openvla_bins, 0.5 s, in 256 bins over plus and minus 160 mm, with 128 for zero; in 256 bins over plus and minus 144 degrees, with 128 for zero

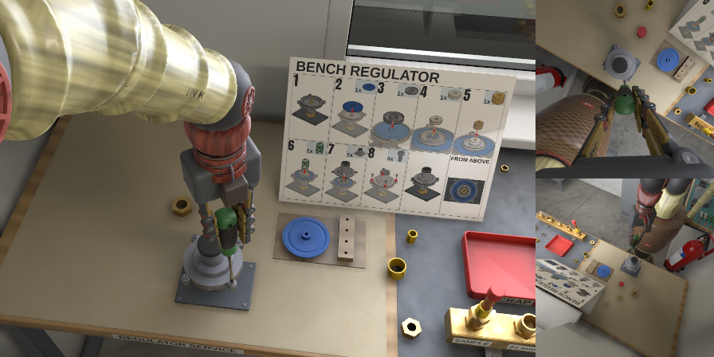R -60 77 818, -1 61 79, 89 -35 28, 30. Camera 950, 1 -61 -79

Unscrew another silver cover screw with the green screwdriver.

128 128 128 128 94 83 41
